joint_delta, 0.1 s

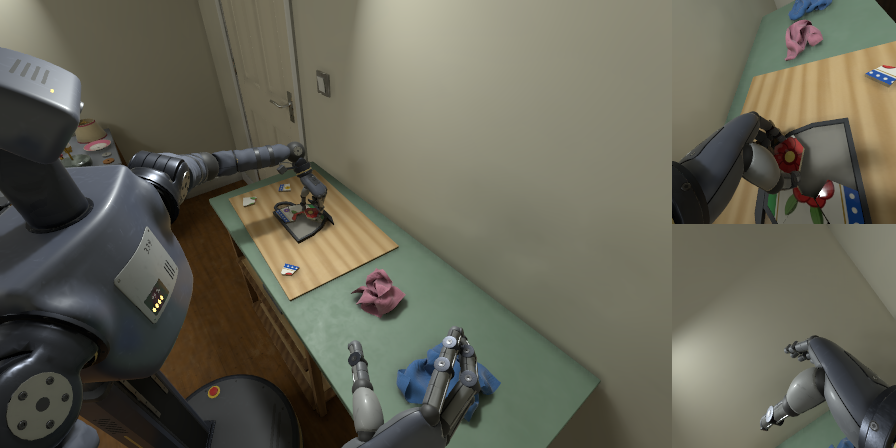R joints 17 28 14 126 -97 49 -135, 498 -191 1255, 23 97 -5, 89 -19 41, 96, tips 15 -12 123, 21 106 124, 4 106 125, -13 107 122, -28 104 102. L joints -19 63 22 75 96 -75 -58, 360 575 854, -19 -9 -98, -83 54 11, 33, tips 15 -13 124, 15 -79 126, 6 -44 68, -10 -41 60, -21 -40 55. Torso joints 735. Camera 425 -370 1594, 2 76 -65, 100 -5 -3

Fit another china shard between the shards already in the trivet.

L525515462466519428356485t500496499i500505500m500500500r500500501l500501501
